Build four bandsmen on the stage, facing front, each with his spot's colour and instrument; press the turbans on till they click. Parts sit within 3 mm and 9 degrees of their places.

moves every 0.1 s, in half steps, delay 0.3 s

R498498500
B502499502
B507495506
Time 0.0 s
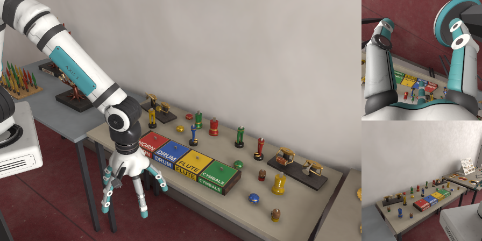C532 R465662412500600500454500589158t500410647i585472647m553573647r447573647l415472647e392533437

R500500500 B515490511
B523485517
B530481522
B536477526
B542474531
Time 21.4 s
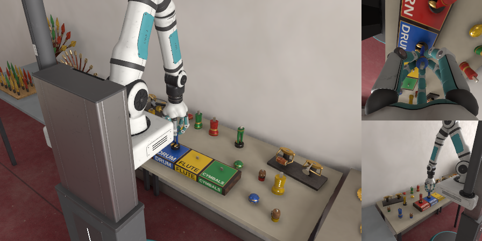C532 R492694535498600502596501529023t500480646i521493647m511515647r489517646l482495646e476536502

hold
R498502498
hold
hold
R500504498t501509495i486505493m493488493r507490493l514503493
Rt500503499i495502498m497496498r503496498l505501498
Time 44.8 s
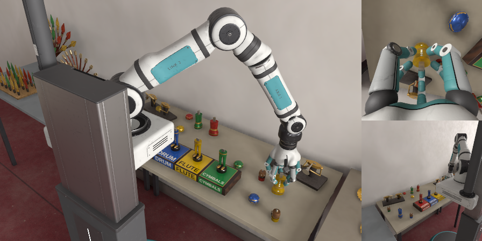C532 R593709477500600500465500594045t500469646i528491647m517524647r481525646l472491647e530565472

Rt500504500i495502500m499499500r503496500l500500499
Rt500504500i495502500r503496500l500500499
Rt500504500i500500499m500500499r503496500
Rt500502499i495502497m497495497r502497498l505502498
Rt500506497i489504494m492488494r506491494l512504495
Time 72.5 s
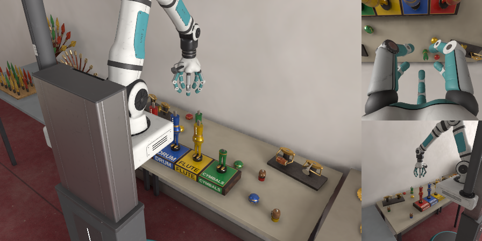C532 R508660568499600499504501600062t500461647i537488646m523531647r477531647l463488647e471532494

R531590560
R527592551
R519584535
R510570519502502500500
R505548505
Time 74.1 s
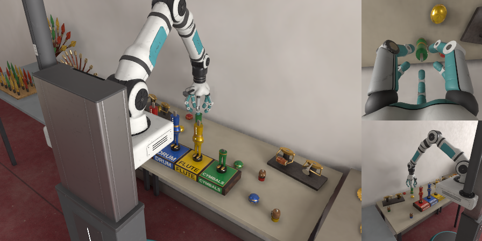C532 R521700592500600500515500599058t500463647i536488646m522529647r478530647l465489647e489563530

R500516498t500505500i496501500m496495499r503496500l505501500
R500508498t500505500i496501500m496495499r503496500l505501500
R500504498t500505500i496501500m497495500r503496500l505502500
Rt500505500i496501500m497496500r503496500l505502500
Rt500500499i496501500m501500500r500499500l505502500
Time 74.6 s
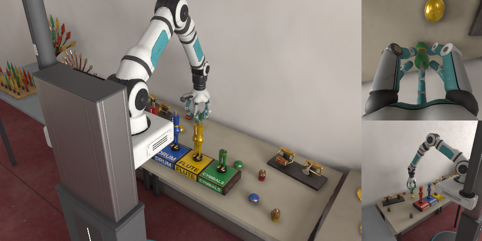C532 R521709592500600500532500595041t500471647i530491646m516522647r482524647l472491647e491569533

Rt500499499i496501500m500501499l505502499
Ri496501500r500500499l501500499
Ri495502500
Rt500503499i496501498m497496498r503496498l505502498
Rt500507497i491503495m493490495r508490495l512504495
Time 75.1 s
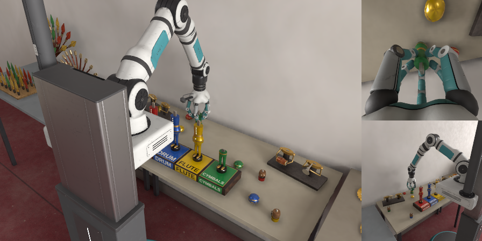C532 R521710592500600500532500595036t500473647i524492647m515520647r484522647l478493647e491569533

Rt500509496i488504493m492488494r509488494l515505493
R501494496
R501482496m492490494
R501468494500498498500
R505444479500490498500
R507424459500478500500m491490494r508489494l514505493
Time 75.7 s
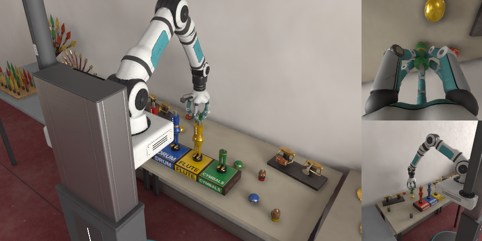C532 R521710592500600500532500595033t500475646i522492646m514518646r485520646l479493646e491569533

R513416433500464502500t500509496i486505493m490488493r509487493l516505492
R518418414500450502500t500510496i485506492m489487492r510486492l518506491
R520426402500444500500t500511495i484506491m489486491r510485491l518506490
R521432398500444500500
R522440394498444500500
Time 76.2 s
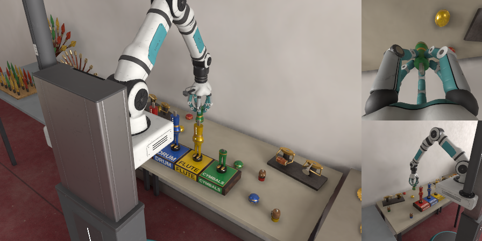C532 R522694584500600500516500599033t500475646i522493646m514518646r485520646l479493646e489556523

R523446390498444500500
R523452388498444500500
R524456386498444500500
R525460383498444500500
R525466381498444500500
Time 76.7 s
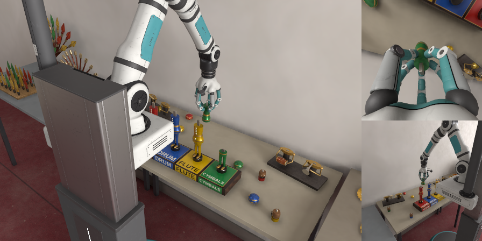C532 R528676556500600501463499593032t500475646i522493646m514518646r485520646l480493646e485538501

R525474381498444500500
R525480383498444500500
R524492386498450500500
R522504396498460500500
R516514420498474500500
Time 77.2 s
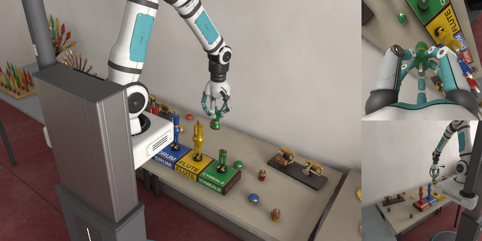C532 R535666524500600501421500561032t500475646i522493646m514518646r485520646l480493646e478530481

R513522443498488500500
R507524471
R502522490
hold
R500502500
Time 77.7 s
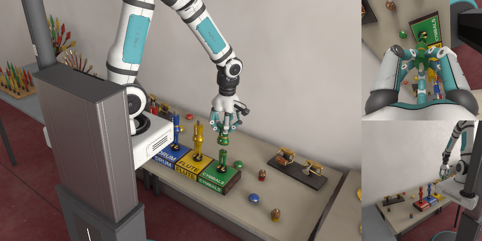C532 R540668499500600501405500533032t500475646i522493646m514518646r485520646l480493646e478529474

hold
hold
Ri485506492r511486491l519507489
hold
hold
hold
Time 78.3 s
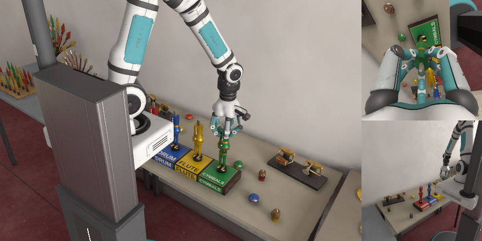C532 R540671498500600500405500533032t500475646i522493646m514518646r485520646l480493646e480530475

R498500500
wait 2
R500498498
R500500498
R500502500502502500500
R500506500
R500510500
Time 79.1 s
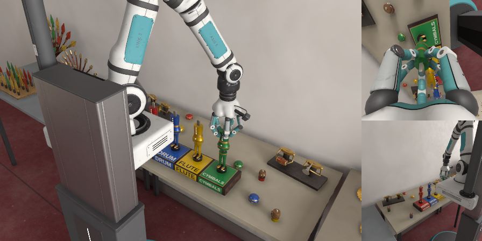C532 R540671499500600500406500533032t500475646i522493646m514518646r486520646l480493646e481530475

R498512500
R498512498
R498512498
R500510498
R500510500
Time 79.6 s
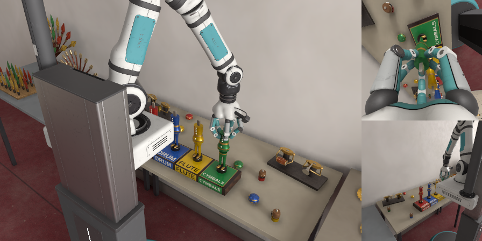C532 R540674499500600501406500534032t500475646i522493646m514518646r486520646l480493646e483530476

R498506500
R498502498
hold
hold
R500502500t501508496i489504495m491489493r508488494l515505492
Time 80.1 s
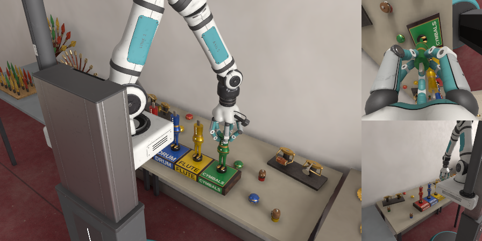C532 R540677499500600501406500534032t500475646i522493646m514518646r486520646l480493646e485531477

Rt500503499i496501498m497496498r503496498l505502498
Rt500499500i501500500m500501500r500501500l499500500
hold
Rt500499500m500501500r499500500
Rt500499500i501500500r499500500l499500500
Rt500497500i503499500m502502500r498502500l497499500
Rt500493500i508497500m505507500r496506500l491497500
Rt500490501i511497500m507509500r494508500l487496500
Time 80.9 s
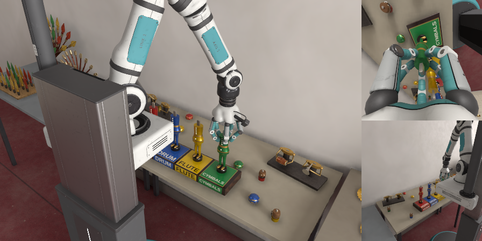C532 R540677499500600501406500534036t500474646i523492646m515520646r485522646l478493647e486531477

Rt500488501i512496500m507510500r493509500l486496500
Rt500488500i512496500m507510500r493509500l487496500
Rt500489500i511497500m507509500r493509500l489497500
Rt500494500r496506500
Ri504499500l496499500
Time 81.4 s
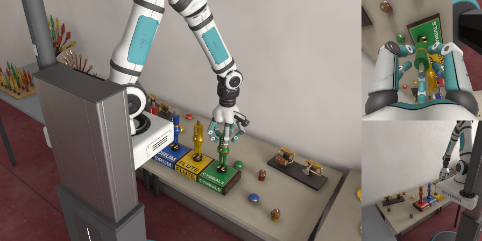C532 R540677499500600501406500534056t500463647i534489646m521529646r479529646l466489647e486531477

R498496498m501502500
R498486498
R500472498
R506450501500504500500
R514432503500510500500
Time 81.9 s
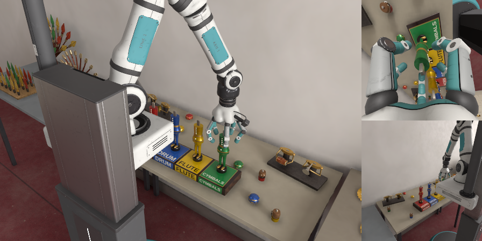C532 R540677499500600501406500534077t500453647i544486646m528538647r473538647l456486647e485531477

R531434507500526500500
R549446511500540500500
R564472517500548500500
R575496521500554500500
R591512525502564500500
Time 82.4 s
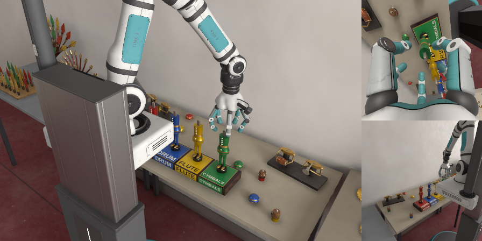C532 R544663500501600501410500543078t500453647i545486646m528538647r473538647l455486647e477528473

R602522527502574500500
R606532528500578500500
R604540528500580500500
R601546527500582500500
R599550527500582498500
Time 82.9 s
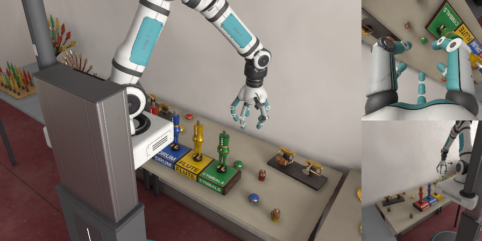C532 R567662506500600501448499585078t500453647i545486646m528538647r473538647l455486647e493535479

R595556526500580498500
R591562525502580498500
R583570523502578498500
R571574520500570498500
R552570514500550498500
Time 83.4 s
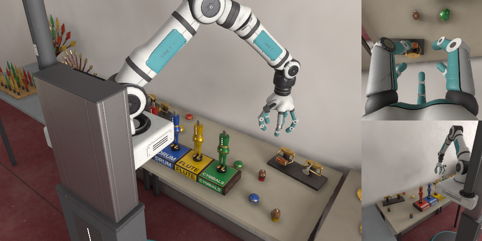C532 R595676514500600500522500597078t500453647i545486646m528538647r473538647l455486647e517554487

R531562509500530498500
R514544503501514496500
R503526503
R498510500
hold
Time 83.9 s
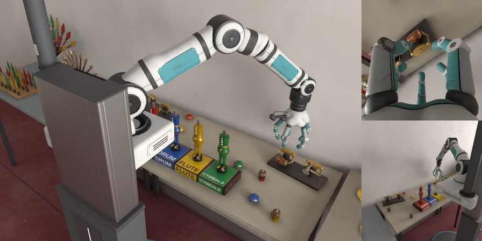C532 R613696519499600500571500571078t500453647i545486646m528538647r473538647l455486647e532576491

R498498500
hold
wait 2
R496496499
hold
hold
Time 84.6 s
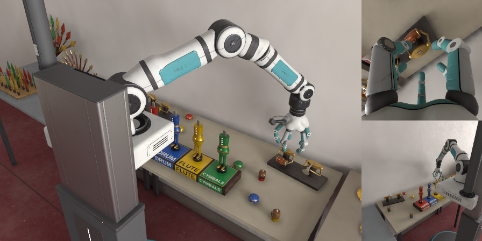C532 R613700519501600501572499570078t500453647i545486646m528538647r473538647l455486647e533579492

hold
Rt500488500i504498500m496495502r504495502l496498500
hold
Rm496495502r504495502l497499500
Rm496495502r504495502
Rm496495501r504495501
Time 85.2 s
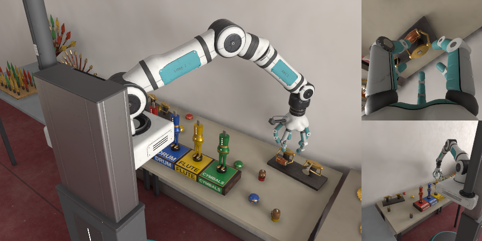C532 R613699519501600501572499570079t500447647i546485646m526536648r474536648l454485647e533578492

Rm496495501r504495501
Rm496494501r504494501
Rm496494500r504494500
Rm495493499r505492499
Rm494492498r506492498
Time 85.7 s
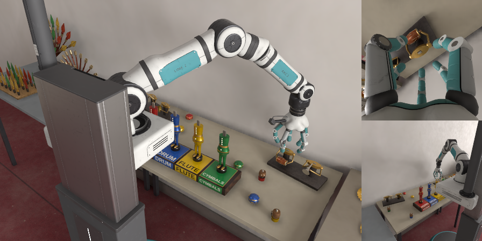C532 R613699519501600501572499570070t500441647i548484646m521529650r480529650l452484647e533578492

Rm494492498r506492498
Rm494492498r506492498
R498500500m494492498r505493498
R498506502502500498500
R498514502
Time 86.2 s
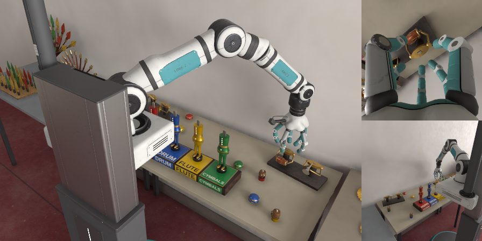C532 R613699519501600501572499570052t500441647i548484646m513518649r487518649l452484647e533578492

R498522502503500497500
R498526502503500497500
R496522499503500497500
R498516498
R497510497
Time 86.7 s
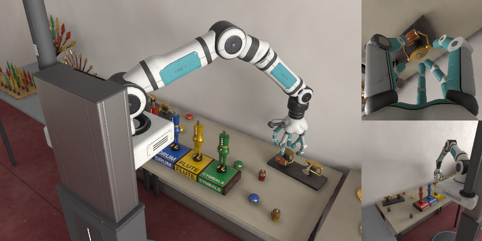C532 R613704520503600503572496570042t500441647i548484646m508512647r492512647l452484647e534580492

R495506497
hold
hold
hold
Ri491503501l510503500
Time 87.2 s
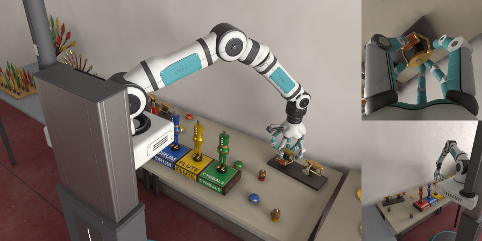C532 R613708520504600504571495570042t500441647i548484646m508511647r492512647l452484647e534582492

Ri493502502l507502502
Ri493503501l508502501
Ri491503501l508503501
Ri490503500l509503500
Ri490503499l510504499
Ri488504498
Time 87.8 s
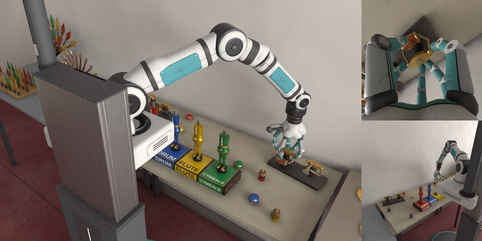C532 R613708520504600504571495570042t500441647i541487648m508511647r492512647l459486648e534582492

hold
Rm501499499r500499499l510502498
Rr501498499
Rm502498498r501497498
hold
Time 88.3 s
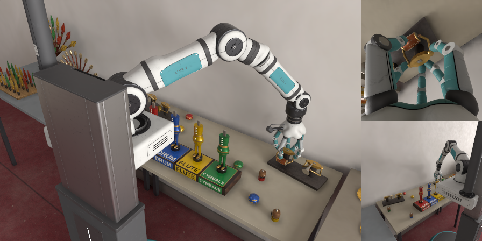C532 R613708520504600504571495570043t500441647i539488649m508512647r491512647l460488649e534581492

hold
R498494500498500502500
R500488500495500505500
R500480500495500505500
R498476500495500505500
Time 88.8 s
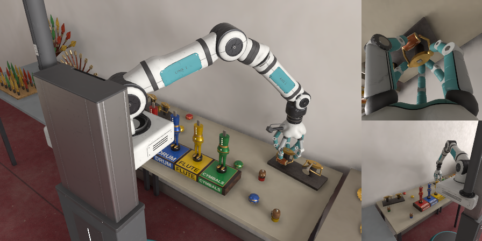C532 R613708520504600504571495570043t500441647i539489649m510512646r492512646l460488649e534581492

R498474500
R498478500
hold
hold
hold
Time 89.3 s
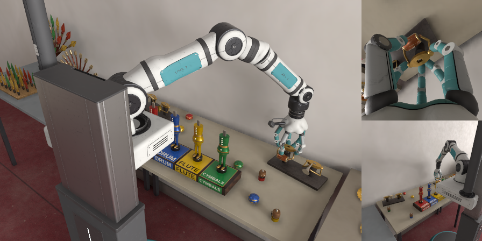C532 R613702520500600499572501570043t500441647i539488650m510511646r492512646l460487649e534581492

hold
R496482499
R492466500
R477442503500498500500
R455426506
R430416509500498500500
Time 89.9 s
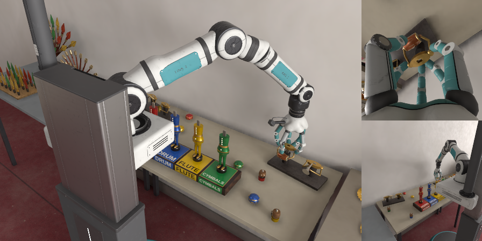C532 R613701520500600499572501570043t500441647i539488650m510511646r492512646l460487649e533580492

R411418511500496502500
R403426513500496502500
R398432514500496502500
R392438516500494502500
R390442516
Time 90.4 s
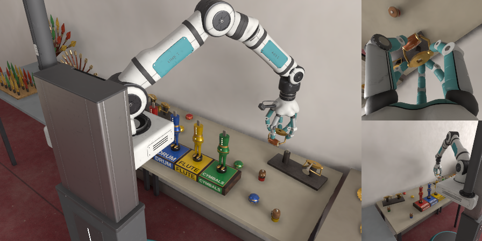C532 R598682522500600499570501572043t500441647i539488650m510511646r492512646l460487649e521560491

R388448516499496504500
R386452515499494504500
R386456515
R384458515500496502500
R383464517500494502500
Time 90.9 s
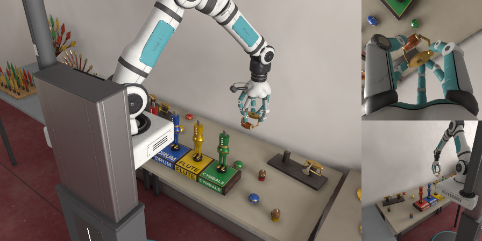C532 R569665526499600499567501574043t500441647i539488650m510511646r492512646l460487649e499540488

R381468516499496504500
R381472516499496504500
R381476516500496502500
R383482517500496502500
R386492515499496504500
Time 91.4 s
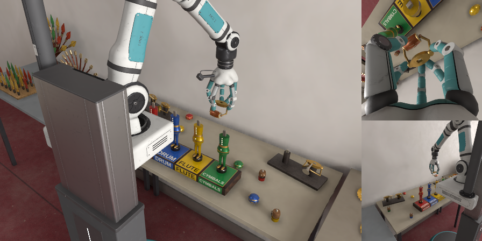C532 R537655530499600498563502577043t500441647i539488650m510511646r492512646l460487649e475529481

R395510513499496504500
R407526514
R428542510502498502500
R449552507502498502500
R472544504
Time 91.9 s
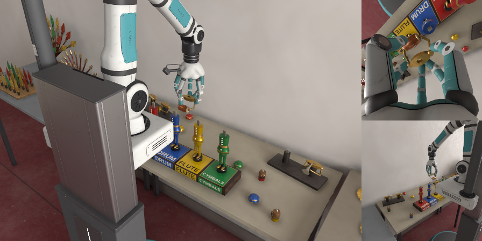C532 R505652534498600497560503580043t500441647i539488650m510511646r492512646l460487649e461526471

R492530500
R500514498
hold
hold
hold
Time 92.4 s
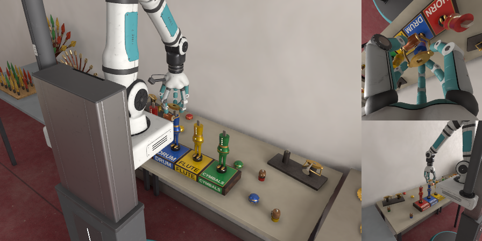C532 R493664536497600497559504580043t500441647i539488650m510511646r492512646l460487649e462527476

hold
R503500497
hold
R503498497
hold
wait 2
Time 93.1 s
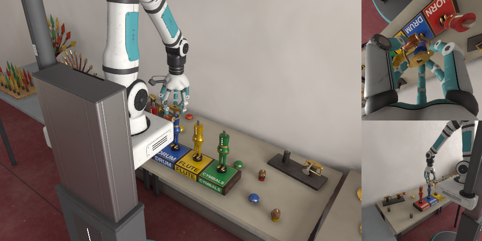C532 R493664536497600498559504580043t500441647i539488650m510511646r492512646l460487649e463527477

R500502500500500502500
R500506500500498502500
R502510498500498502500
R502514498
R500516498
R500516498
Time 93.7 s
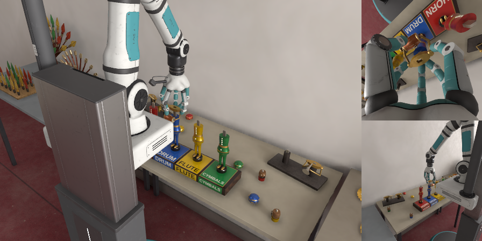C532 R493665537496600497559505581043t500441647i539488650m510511646r492512646l460487649e463527478

R500516498
R500516498
R501512496
R501508496
R500504498
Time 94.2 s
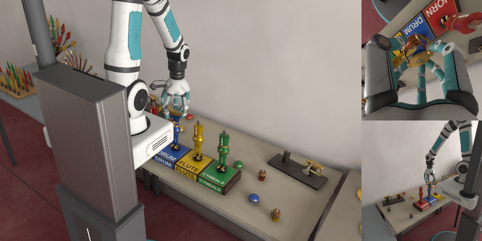C532 R493670537496600497559505581043t500441647i539488650m510511645r492512646l460487649e466528482

R500502498
Rm497499501r500500501
Rm494497500r500501502
Rm493497500r501500502
hold
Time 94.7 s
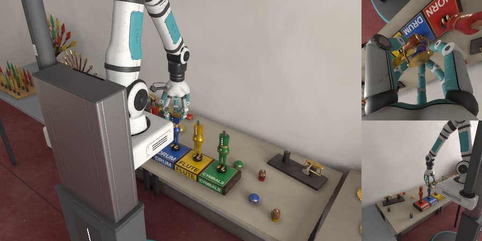C532 R493672537496600497559505581042t500441647i539488650m510511645r492511646l460487649e467528484

Rt500487500i509497500m497497499r501501502l493498500
Rt500494502i511497500m500498498l489497500
Rt500496502i511497500m505500499l489497500
Rt500497501i507498499m503501499l494498499
Rt500494501i502499498l500500498
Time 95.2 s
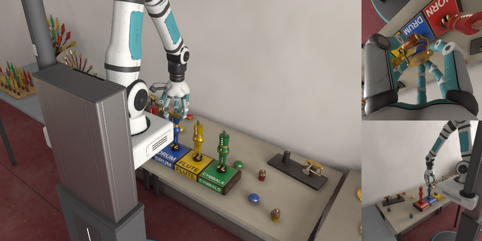C532 R493672537496600497559505581045t500434647i542487650m505511647r491512649l457486650e467528484

Rt500493500i499500498m500501500
Rt500494501m500501501l502501499
Rt500494500i499500500
Rt500493500l501500500
Rt500492499
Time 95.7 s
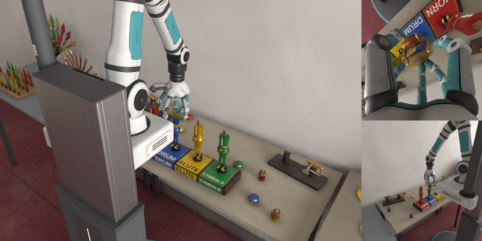C532 R493672537496600497559505581051t500427649i549485648m508511646r493512649l451484648e467528484

Rt500492499
Rt500492499
Rt500493498
R500498498t500492498
R502486500t500495498
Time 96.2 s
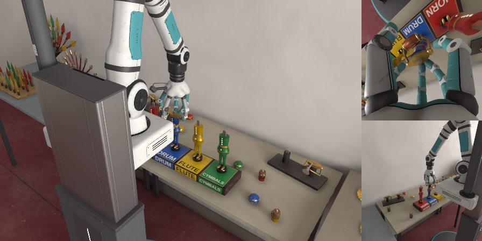C532 R493672537496600497559505581059t500416649i548485648m509511647r493512649l452484648e467528484

R503472503
R502454511
R497444524500502500500i500499499l500500499
R492456554500504500500
R487474583500508500500
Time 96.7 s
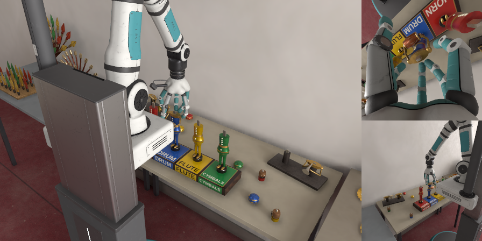C532 R494668537496600497559505581065t500407646i548485648m509511647r493512649l452484648e465528482

R483492603500510498500
R481504612502510498500l499500500
R480510614502508500500
R481514612502510500500
R481522611502510498500
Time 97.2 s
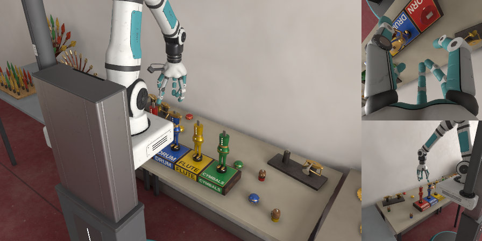C532 R490660558497600497564504577065t500406646i548484647m509511647r493512649l452484647e465529487

R481528609502510498500
R482536607504510499500
R483544603504510499500
R484556597502510498500
R486566589502510498500
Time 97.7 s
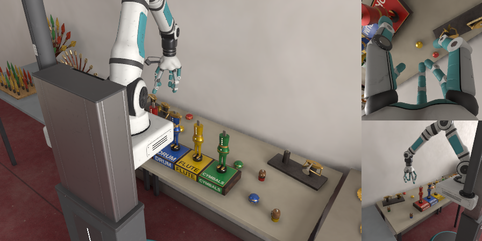C532 R484666590498600498571503571065t500406646i548484647m509511647r493512649l452485647e468539511

R487578575504508499500
R491586559504508499500
R494582536502506498500
R498568516502504500500
R501548504
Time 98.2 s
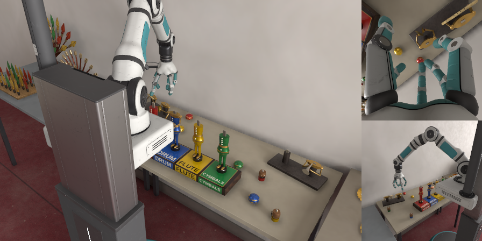C532 R480685615499600499577502564065t500406646i548484647m509511647r493512649l452485647e468558533

R502530500
hold
R500502498
R501498496
hold
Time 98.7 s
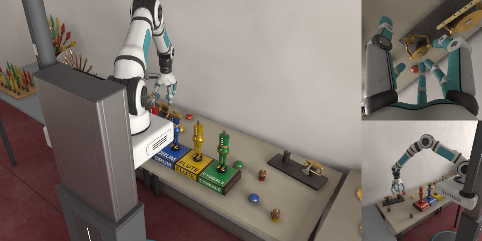C532 R479699619499600499578501562065t500406646i548484647m509511647r493512649l452485647e468571542

hold
hold
R502506498500500498500
R506516499
R506524499500500498500
R504524499
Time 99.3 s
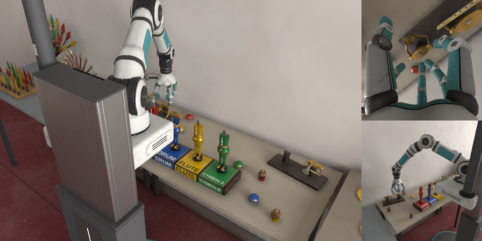C532 R479700619499600500578501562065t500406646i548484647m509511647r493512649l452485647e468571542

R500522498
R499518496500500498500
R499510496
R497504495
hold
